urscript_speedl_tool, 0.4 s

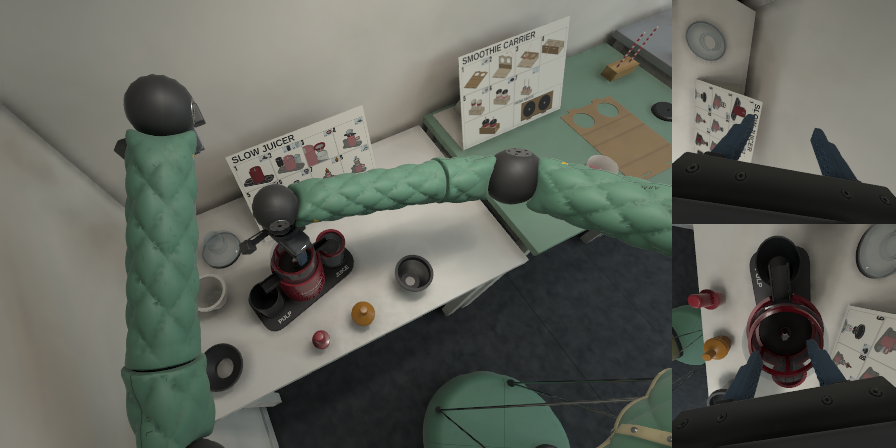R -143 748 325, -1 100 0, -74 0 68, 59. L -324 483 473, -32 77 55, -34 -64 69, 74. Base. Camera 972, -4 88 47, 100 5 0

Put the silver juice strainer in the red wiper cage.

speedl(in_tool([-0.114, -0.134, -0.121, -0.16, 0.34, 0.32]), a=5) # right
rq_move(0) # right
speedl(in_tool([-0.002, 0.001, -0.001, 0.00, 0.00, 0.00]), a=5) # left
rq_move(83) # left
set_base([0.000, 0.000, 0.000])
